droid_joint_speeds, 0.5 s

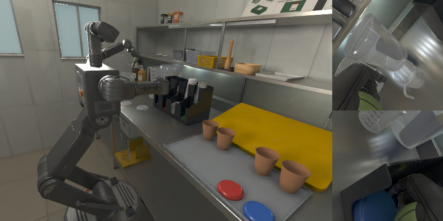R joints 85 -11 -94 55 61 -55 29, 577 176 46, 11 -13 -99, 74 68 0, 51, tips 15 2 125, 15 92 125, 6 44 66, -10 41 59, -22 41 54. L joints 126 74 -97 94 84 -82 10, 487 452 297, 3 17 -99, -100 9 -1, 69, tips 15 12 123, 15 -101 125, 6 -43 74, -9 -41 66, -21 -39 59. Torso joints 391. Base. Camera -211 -995 512, 54 76 -36, 83 -56 6

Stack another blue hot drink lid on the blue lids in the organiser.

[-0.02, 0.00, -0.01, 0.00, -0.01, 0.01, 0.00, 0.62, 0.000, -0.002, -0.002, 0.000, 0.002, -0.001, 0.000, 0.000, 0.000, 0.000, 0.000, 0.000, 0.000, 0.000, 0.000, 0.00, 0.00, 0.00, 0.00, 0.00, 0.00, 0.00, 0.28, 0.000, 0.000, 0.000, 0.000, 0.000, 0.000, 0.000, 0.000, 0.000, 0.000, 0.000, 0.000, 0.000, 0.000, 0.000, 0.000, 0.000, 0.000, 0.000]
